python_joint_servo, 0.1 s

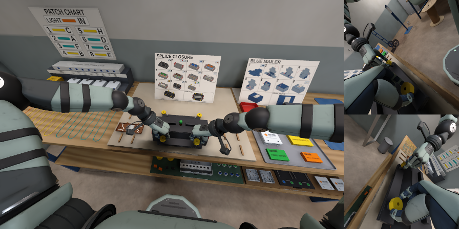R joints 138 37 38 128 16 -9 -73, 399 -79 102, -1 0 -100, 32 95 -1, 13, tips 12 21 104, 13 56 105, 6 37 53, -9 36 47. L joints 134 35 38 118 14 -30 -97, 399 81 102, 1 -1 -100, 14 99 -1, 12, tips 14 -22 104, 12 -57 106, 6 -37 54, -8 -34 48. Torso joints 673. Base. Head 6 49. Camera 132 8 584, 65 7 -75, 10 -99 0
right.servo_j([2.401, 0.646, 0.659, 2.233, 0.287, -0.165, -1.271])
right.gripper.move(0.013)
right.move_thumb(0.012, 0.021, 0.104)
right.move_index(0.013, 0.056, 0.105)
right.move_middle(0.006, 0.037, 0.053)
right.move_ring(-0.009, 0.036, 0.047)
left.servo_j([2.336, 0.608, 0.664, 2.062, 0.239, -0.522, -1.691])
left.gripper.move(0.012)
left.move_thumb(0.014, -0.022, 0.104)
left.move_index(0.012, -0.057, 0.106)
left.move_middle(0.006, -0.037, 0.054)
left.move_ring(-0.008, -0.034, 0.048)
torso.move(0.673)
base.move(0.000, 0.000, 0.000)
head.move(0.103, 0.851)

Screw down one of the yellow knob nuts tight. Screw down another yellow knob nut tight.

right.servo_j([2.461, 0.580, 0.687, 2.374, 0.413, 0.158, -0.772])
right.gripper.move(0.000)
right.move_thumb(0.015, 0.034, 0.101)
right.move_index(0.014, 0.042, 0.101)
right.move_middle(0.006, 0.038, 0.053)
left.servo_j([2.302, 0.450, 0.631, 1.885, 0.197, -0.856, -2.024])
left.gripper.move(0.000)
left.move_thumb(0.013, -0.034, 0.100)
left.move_index(0.014, -0.042, 0.101)
left.move_middle(0.006, -0.038, 0.053)
left.move_ring(-0.008, -0.035, 0.048)
